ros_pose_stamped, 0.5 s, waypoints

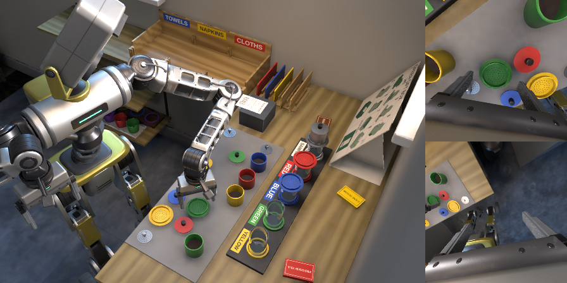R 287 -227 348, 0 0 -100, 0 -100 0, 110. L 354 171 56, 0 0 -100, -47 -88 0, 97. Base. Camera 994 -350 1209, -50 47 -73, 69 72 -2
right_pose: {position: {x: 0.2873, y: -0.2273, z: 0.3484}, orientation: {x: 1.000, y: 0.000, z: 0.000, w: 0.000}}
right_gripper: {position: 0.1100}
left_pose: {position: {x: 0.3535, y: 0.1713, z: 0.0557}, orientation: {x: 0.971, y: -0.241, z: 0.001, w: 0.001}}
left_gripper: {position: 0.0966}
base: {forward: 0.0000, left: 0.0000, turn_left: 0.000}

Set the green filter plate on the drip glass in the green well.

right_pose: {position: {x: 0.2875, y: -0.2275, z: 0.3482}, orientation: {x: 1.000, y: 0.000, z: 0.000, w: 0.000}}
left_pose: {position: {x: 0.3535, y: 0.1713, z: 0.0237}, orientation: {x: 0.971, y: -0.240, z: 0.002, w: 0.001}}
left_gripper: {position: 0.0916}
base: {forward: -0.0004, left: 0.0000, turn_left: 0.000}
